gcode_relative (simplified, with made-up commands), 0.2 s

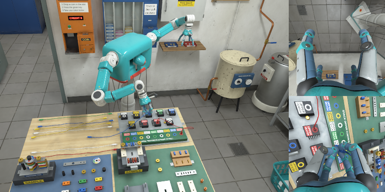R 474 -343 185, 48 -3 -88, -15 -99 -5, 2, tips 0 -3 120, 13 0 121, 0 12 121, -5 0 123. L 328 426 425, 0 0 -100, 0 -100 0, 126, tips 0 73 123, 73 0 123, 0 -73 123, -73 0 123. Base. Camera 1131 -1393 1267, -45 66 -60, 81 59 4

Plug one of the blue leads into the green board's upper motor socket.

T1 G91 G1 X41.7 Y19.1 Z-4.6 A-9.4 B-2.4 C8.6 S0.0
